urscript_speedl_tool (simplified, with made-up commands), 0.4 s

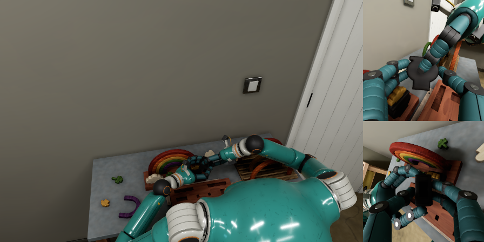R 109 878 798, -74 65 18, 63 59 51, 25, tips 0 -22 146, 12 21 147, -12 20 147. L 94 883 791, 75 13 65, 65 0 -76, 49, tips 0 33 145, 12 -33 147, -12 -33 146. Base. Camera 1016, 0 63 78, 100 1 0

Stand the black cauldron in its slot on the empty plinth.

right: speedl(in_tool([0.000, 0.000, 0.000, 0.00, 0.00, 0.00]), a=5)
right: rq_move(244)
right: set_thumb([0.000, 0.078, -0.041])
right: set_index([0.000, -0.063, -0.028])
right: set_middle([0.000, -0.059, -0.028])
left: speedl(in_tool([0.000, 0.000, 0.000, 0.00, 0.00, 0.00]), a=5)
left: rq_move(139)
left: set_thumb([0.000, 0.043, 0.008])
left: set_index([0.000, -0.034, 0.004])
left: set_middle([0.000, -0.032, 0.004])
set_base([0.000, 0.000, 0.000])
